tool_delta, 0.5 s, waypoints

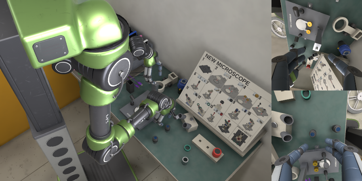R 143 1155 740, -1 100 1, -78 0 -62, 44, tips 0 -31 146, 12 30 147, -12 30 147. L 99 1048 928, 24 93 -27, 62 6 78, 61, tips 0 39 145, 12 -39 147, -12 -38 146. Base. Camera 1991, 0 78 63, 100 0 0

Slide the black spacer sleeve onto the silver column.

R500500500500500500501t500500500i500500500m500500500 L525524473500463397501t500500500i500500500m500500500 B500500500
